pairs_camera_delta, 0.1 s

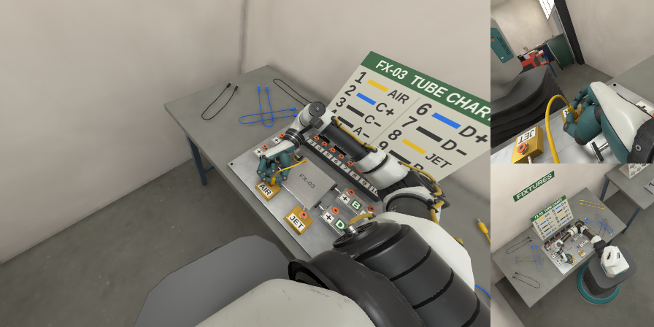R 81 61 491, -5 100 -3, -99 -6 -9, 2, tips 20 35 106, 19 57 108, 7 46 62, -10 43 56, -22 42 51. Base. Head -27 48. Camera 487, 7 -55 -83

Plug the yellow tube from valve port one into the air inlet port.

position x=+0 y=-1 z=-1 rotation rx=-0.1 ry=+0.2 rz=+0.0 grip=-2 thumb thumb_x=-1 thumb_y=+3 thumb_z=-2 index index_x=+0 index_y=-3 index_z=-2 middle middle_x=+0 middle_y=+0 middle_z=+0 ring ring_x=+0 ring_y=+0 ring_z=+0 little little_x=+1 little_y=-1 little_z=+0 | base forward=+0 left=+0 turn_left=+0.0
